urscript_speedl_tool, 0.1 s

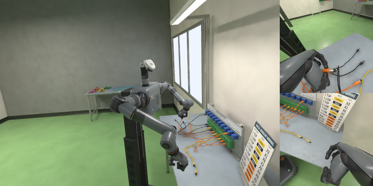R 159 655 899, -26 91 32, 95 31 -10, 12, tips 18 26 107, 26 66 109, 6 44 75, -13 40 67. L 408 692 1753, 33 87 37, 94 -28 -19, 0, tips 15 -34 107, 25 -56 109, 6 -45 64, -14 -42 57. Base. Camera 849, -2 22 98, 100 9 0

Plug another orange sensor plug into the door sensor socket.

speedl(in_tool([0.000, 0.000, 0.000, 0.00, 0.00, 0.00]), a=5) # right
rq_move(222) # right
set_thumb([0.000, 0.000, 0.000]) # right
set_index([0.000, 0.000, 0.000]) # right
set_middle([0.000, 0.000, 0.000]) # right
set_ring([0.000, 0.000, 0.000]) # right
speedl(in_tool([-0.155, 0.089, -0.098, -0.10, 0.05, 0.01]), a=5) # left
rq_move(255) # left
set_thumb([0.000, 0.000, 0.000]) # left
set_index([0.000, 0.000, 0.000]) # left
set_middle([0.000, 0.000, 0.000]) # left
set_ring([0.000, 0.000, 0.000]) # left
set_base([0.000, 0.000, 0.00])
